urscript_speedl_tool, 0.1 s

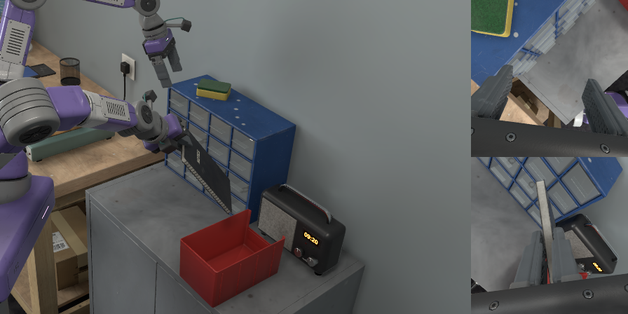R -53 778 1302, 48 61 63, 77 -64 3, 13. L -111 720 1577, 36 93 2, -21 11 -97, 84. Camera 2013, 5 53 85, 100 -10 0

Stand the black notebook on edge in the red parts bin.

speedl(in_tool([-0.022, 0.079, 0.007, -0.19, -0.49, 0.52]), a=5) # right
rq_move(255) # right
speedl(in_tool([0.001, 0.001, 0.000, 0.00, 0.00, 0.00]), a=5) # left
rq_move(27) # left
